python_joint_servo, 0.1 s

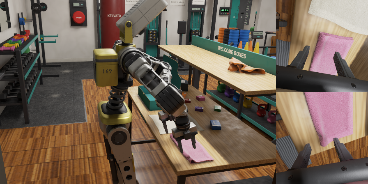R joints 41 79 -88 129 -145 56 -22, 293 -301 76, 26 0 -97, 97 0 26, 56. L joints 66 -5 -110 97 49 -83 26, 293 -89 74, 26 1 -96, 96 6 26, 61. Torso joints 485. Base. Camera -219 -1322 750, 23 92 -33, 97 -24 2
right.servo_j([0.717, 1.374, -1.528, 2.257, -2.532, 0.983, -0.378])
right.gripper.move(0.056)
left.servo_j([1.148, -0.090, -1.927, 1.693, 0.852, -1.444, 0.452])
left.gripper.move(0.061)
torso.move(0.485)
base.move(0.000, 0.000, 0.000)

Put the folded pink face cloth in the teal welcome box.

right.servo_j([0.771, 1.433, -1.497, 2.292, -2.383, 1.018, -0.473])
left.servo_j([1.158, -0.093, -1.857, 1.694, 0.931, -1.487, 0.526])
left.gripper.move(0.065)
